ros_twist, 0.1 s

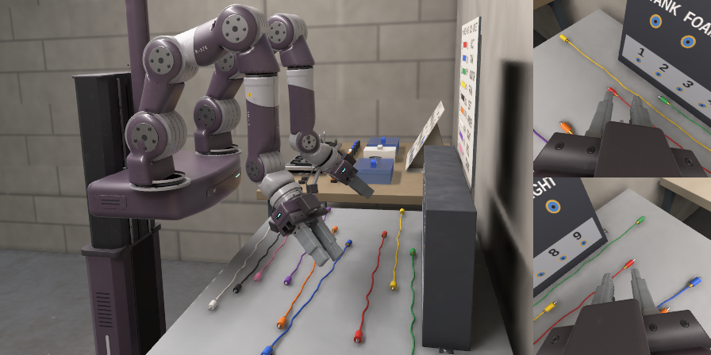R 438 -281 138, 63 -40 -67, -53 -85 0, 29. L 461 208 143, 65 38 -66, 50 -86 0, 29. Base. Camera 595 -1280 510, -26 94 -21, 97 25 -3

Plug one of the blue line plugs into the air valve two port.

right_twist: {linear: {x: -0.063, y: -0.086, z: -0.032}, angular: {x: 0.01, y: 0.03, z: -0.73}}
right_gripper: {position: 0.029}
left_twist: {linear: {x: -0.019, y: -0.048, z: -0.040}, angular: {x: -0.08, y: 0.02, z: 0.62}}
left_gripper: {position: 0.029}
cmd_vel: {linear: {x: 0.000, y: 0.000}, angular: {z: 0.00}}
